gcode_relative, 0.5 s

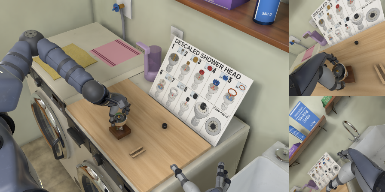R 457 -273 316, 50 86 -10, 86 -51 -7, 96, tips 15 -12 123, 21 106 124, 4 106 125, -13 107 122, -28 104 102. L 495 183 106, 0 -1 -100, -92 -38 0, 66, tips 15 -6 124, 23 -87 125, 6 -87 125, -10 -40 66, -21 -39 60. Camera 89 -569 930, 44 63 -64, 82 -57 0

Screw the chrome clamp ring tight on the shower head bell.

T2 G91 G1 X0.3 Y-0.8 Z0.6 A0.5 B0.1 C38.2 S65.7
